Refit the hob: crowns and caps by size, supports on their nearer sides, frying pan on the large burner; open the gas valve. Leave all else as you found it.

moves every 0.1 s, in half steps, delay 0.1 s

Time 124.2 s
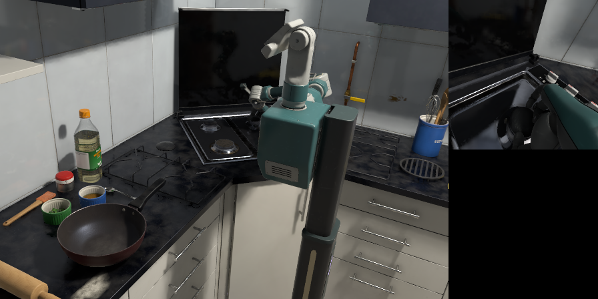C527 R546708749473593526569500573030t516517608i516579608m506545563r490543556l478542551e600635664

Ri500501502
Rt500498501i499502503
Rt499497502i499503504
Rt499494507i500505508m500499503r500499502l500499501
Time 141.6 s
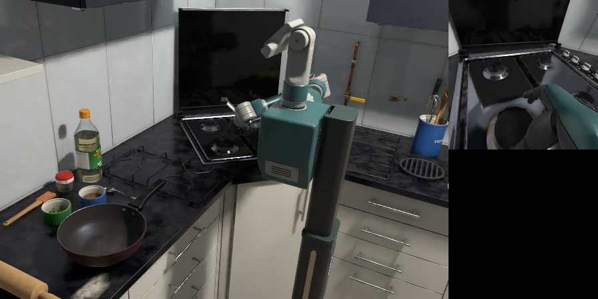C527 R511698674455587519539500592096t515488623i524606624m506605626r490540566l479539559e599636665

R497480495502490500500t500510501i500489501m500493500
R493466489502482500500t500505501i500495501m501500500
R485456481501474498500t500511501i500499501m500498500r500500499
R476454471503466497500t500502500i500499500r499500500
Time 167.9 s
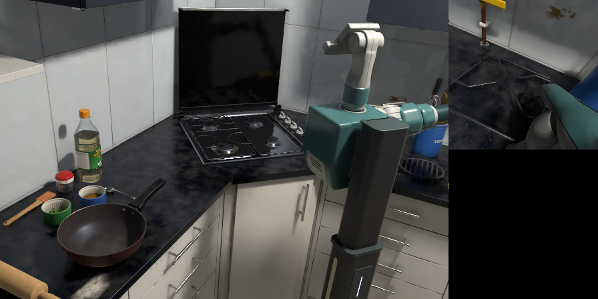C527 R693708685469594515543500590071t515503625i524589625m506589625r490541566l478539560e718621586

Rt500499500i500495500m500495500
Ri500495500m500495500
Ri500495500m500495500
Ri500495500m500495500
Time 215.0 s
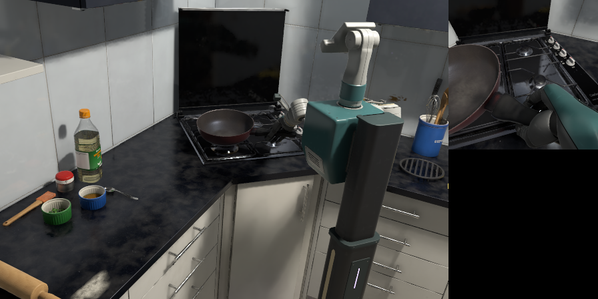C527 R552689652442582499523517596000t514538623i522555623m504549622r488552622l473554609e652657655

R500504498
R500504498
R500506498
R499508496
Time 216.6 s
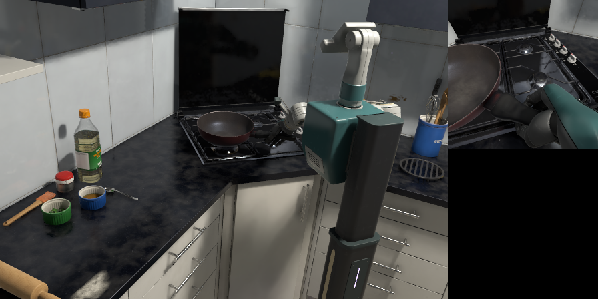C527 R552692652442581499523518596000t515539622i522554623m504549622r488552622l473554609e652658655

R499502496t500499500i500501500m500501500l500501500
Rt500498500i501502500m500502500r500502500l500502500
Ri501502500m500503500r500503500l500503500
Rt500498500i501502500m500503500r500504500l500503500
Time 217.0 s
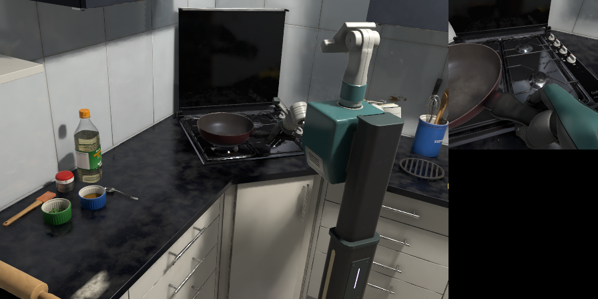C527 R552693652443582499523518596002t515536623i521556623m504550622r488553622l473555609e652658655

Rt500494500i501507500m500508501r500507500l500506500
Rt500485501i500516501m500513502r500513500l500515500
Rt500480501i500521502m500517503r500517500l499519500
Rt500480501i499521501m500519502r500518500l500520500
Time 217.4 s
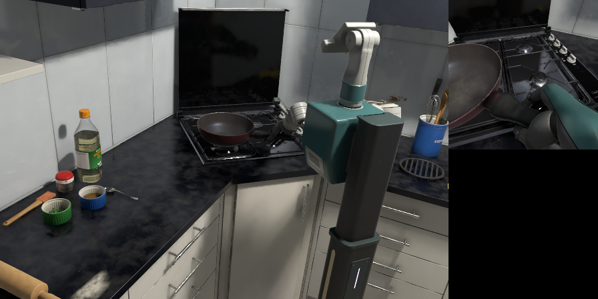C527 R552693652443582499523517596023t515526623i522568624m504561623r488564622l472567610e652659655

Rt500488501i499512501m500516502l501513500
Rm500514501r500511500
Rt500498500l500505499
hold
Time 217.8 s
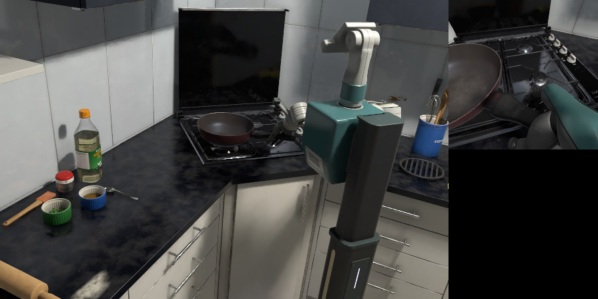C527 R552693652443582499523517596057t515511625i521584626m504581625r488581622l473583610e652659655

hold
hold
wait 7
R499502496
hold
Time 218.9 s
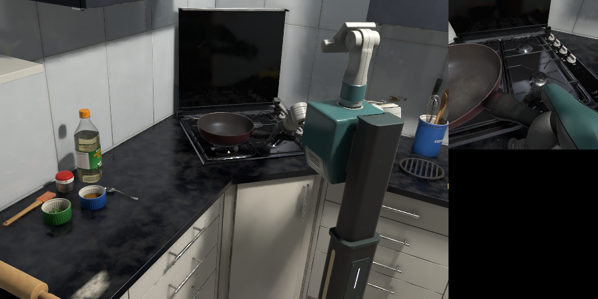C527 R552693652443582499523517596058t515510624i521584626m504583625r488583622l472586609e652659655

hold
hold
R498490499
R498482499
R500470498
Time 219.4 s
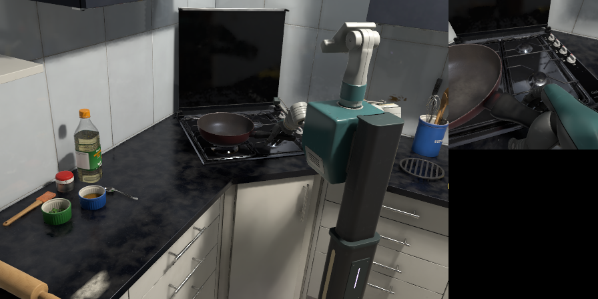C527 R552691652443582499523518596058t515510624i521584626m504583625r488583622l472586609e651658655

R499462496
R500450498
R498442499
R498438499
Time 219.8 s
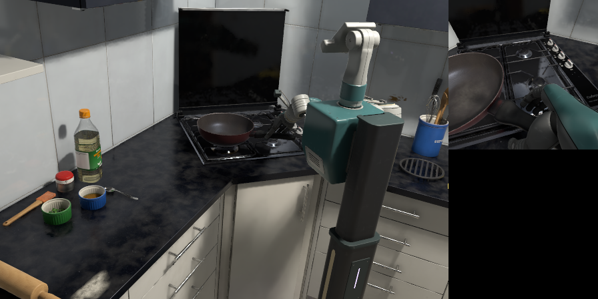C527 R552681652442582499523518596058t515510624i521584626m504583625r488583622l472586609e650653657

R501442498500500502500t500504500i500498500m500497500r500497500l500496500
R515454509500508508500t500506500i500495500m500495500r500495500l500494500
R530468521501516514500t500506500m500495500l500494500
R545476532500522518500t500505500i500495500m500495500r500495500l500495500
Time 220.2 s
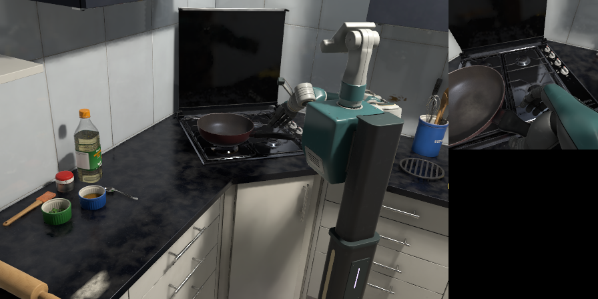C527 R557671656437577504529519594048t515516624i521579626m504579625r488579622l472580609e653649657

R552476537499524523500t500501500i500499500m500499500
R555476540500528525500t500507499i500495499m500498499
R555480540500528525500t499500500i500499500m500499500
R555486538500528525500t500507499i500495499m500497499
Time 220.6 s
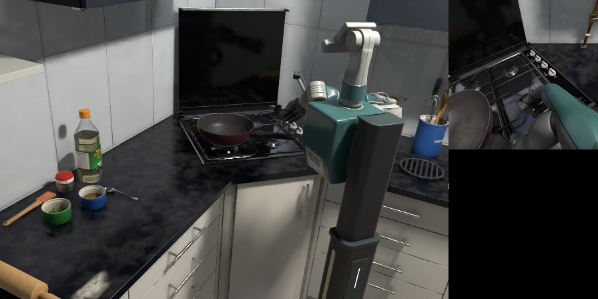C527 R567666664427567515541525588041t515520624i521575625m504576625r488576622l472578609e668650652

R557488540500528525500t500498500i500500501m500499500
R559492537500528525500i500500501
R559498537500528525500t500497501i500501501
R559502537502528524500
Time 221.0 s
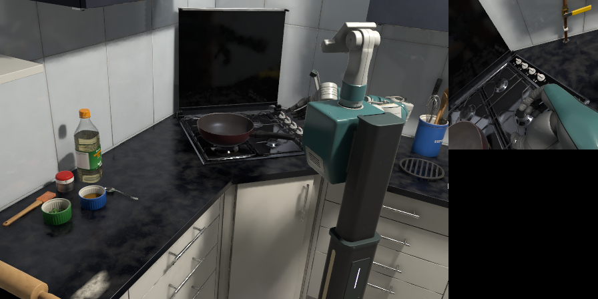C527 R580664673421553531553534578042t515519624i521575626m504575625r488576622l472578609e683651645

R559506537502528524500i500500499
R560508535500528527500
R560510535500528527500
R562510534500528525500
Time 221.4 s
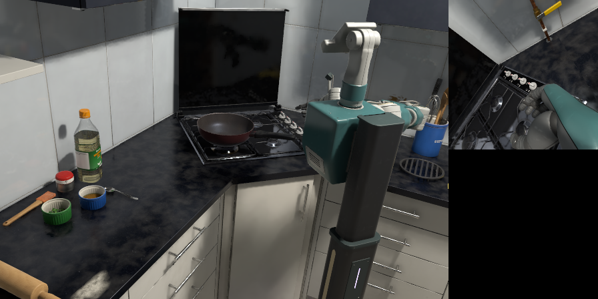C527 R593666682421537548561544566042t515519625i521575625m504575625r488576622l472578609e695651635

R560510537500528525500
R560510537500526525500
R560510535500528525500
R560510535500528525500
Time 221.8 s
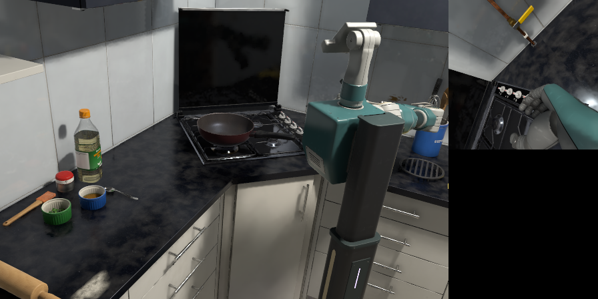C527 R607667691426523564564555554042t515519625i521575625m504575625r488576622l472578609e703649627

R558510535500528525500
R559510537499528523500
R560510535499528523500
R560508535500528525500
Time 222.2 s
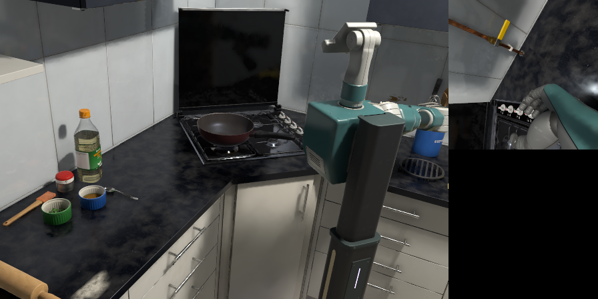C527 R621669700438511578562567541042t515519625i521575625m504575625r488576622l472578609e708646622

R556506534500526525500
R546506530499522521500e508510484
R539504523500520516500e507514486
R533506519499518515500e504500493
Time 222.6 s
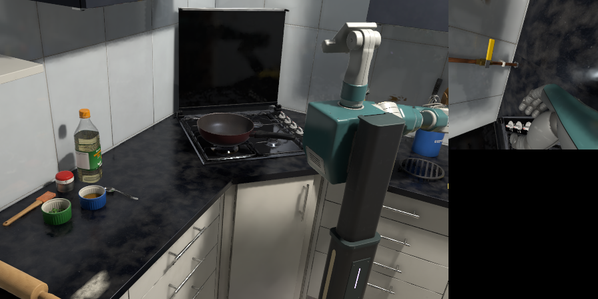C527 R632671707451502587557576530042t515519625i521575625m504575625r488576622l472578609e709647619

R537502524499518515500e506476499
R544506528498522519500e508466500
R551506531499524521500e503464503
R552508528501524520500e503464503
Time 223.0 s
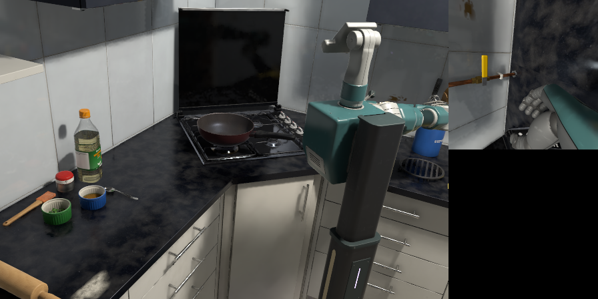C527 R643672714467496594549585521042t515519625i521575625m504575625r488576622l472578609e710641619

R550508527501524520500e502476501
R553508530501524520500e499490502
R556510534499526523500
R554508536499526523500
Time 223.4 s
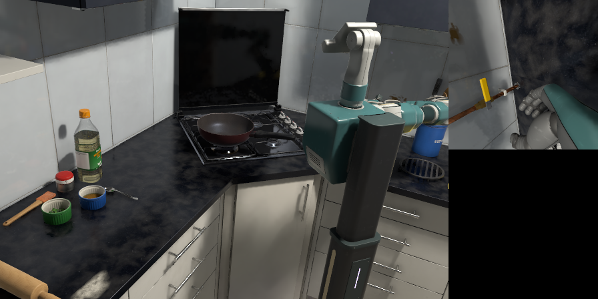C527 R654673721484491598540591515042t515519625i521575625m504575625r488576622l472578609e710638620

R551506533499526523500
R541504525500520518500
R529502516499514513500
R514500507
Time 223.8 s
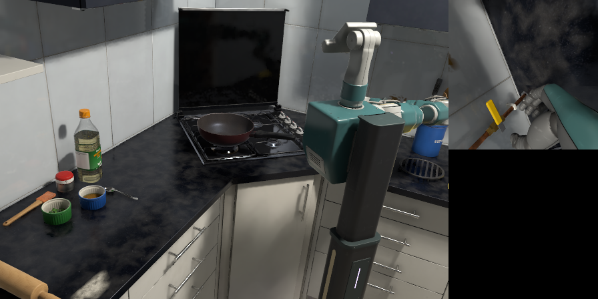C527 R664675727500490600529595509042t515519625i521575625m504575625r488576622l472578609e709639621

R502498500500502502500
hold
hold
R504498509502500501500
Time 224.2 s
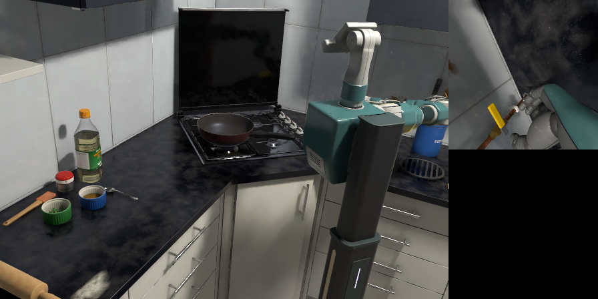C527 R665675727501490599528596509042t515519625i521575625m504575625r488576622l472578609e709639621

R512498522503500505500
R516500531504500507500
R518500531504500509500
R518498531504500509500
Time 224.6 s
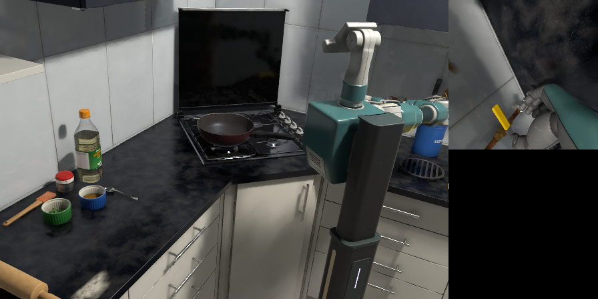C527 R669675734502487599522597512042t515519625i521575625m504575625r488576622l472578609e709640622

R518498533504500509500
R518498533504500509500
R518498533504500509500
R516498533504498507500
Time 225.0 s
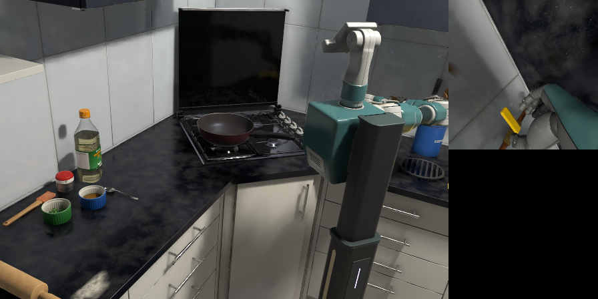C527 R673675741503484599516598515042t515519625i521575625m504575625r488576622l472578609e707641623

R516498531506498507500
R517498527506500507500
R514500523504500507500
R507498513
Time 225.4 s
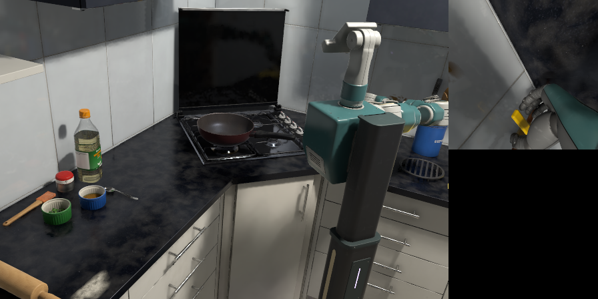C527 R677675748503481598510598519042t515519625i521575625m504575625r488576622l472578609e706642625

hold
hold
Rt500503499i500498500m500498500r500496499l500496500
Rt500506499i500496500m500496500r500494499l500494500
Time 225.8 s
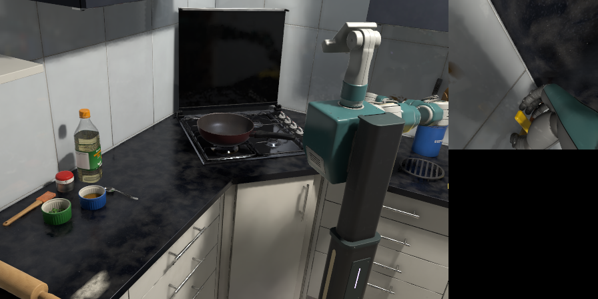C527 R677675748503481598510598519039t515520624i521574625m504574625r488574622l472575609e706642625

Rt500505500i500496500m500496500l500494500
Ri500496500m500496500r500495500l500494500
Rt500503500i500496500m500496500r500496500l500495500
Rt500504500i500496500m500496500r500496500l500495500
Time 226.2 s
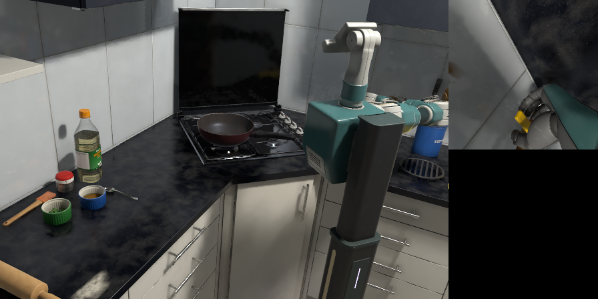C527 R677675748503481598510598519029t515525624i521569625m504569625r488568621l472568609e706642625

Rt500504500i500496500m500496500r500496500l501495500
Rt500504500i500496500m500496500r500496500l501495500
Rt500504500i500496500m500496500r500496500l500495500
Rt500504500i500496500m500496500r500496500l500496500
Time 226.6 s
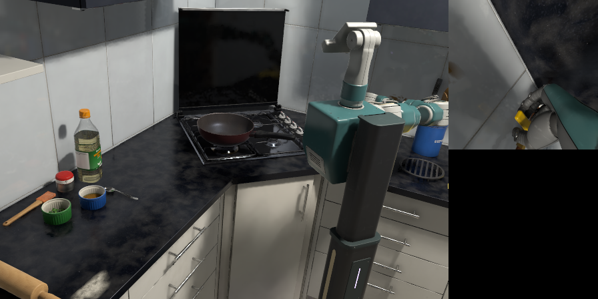C527 R677675748503481598510598519021t515529624i521565625m504565625r488563621l473563609e706642625

Rt500504500i500496500m500496500r500496500l500496500
Rt500504500i500496500m500501500r500496500l500496500
Rt500504500i500495500r500501500l500496500
Rt500502500i500495500l500496500
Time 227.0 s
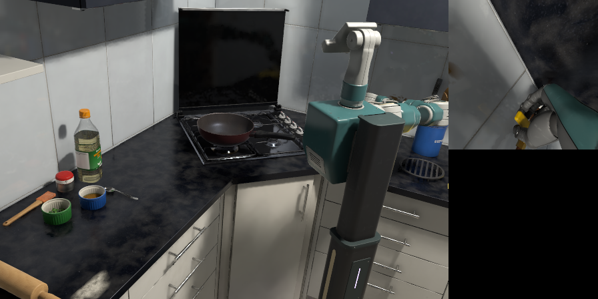C527 R677675748503481598510598518015t515533625i521560625m504565625r488561622l472558609e706642625

Ri500499500m500499500r500499500l500500501
Rt500508497i500496498m500497499r500499500l500502500
Rt501515495i499492497m500495499r500498499
Rt502519493i499490496m500494498r500497499
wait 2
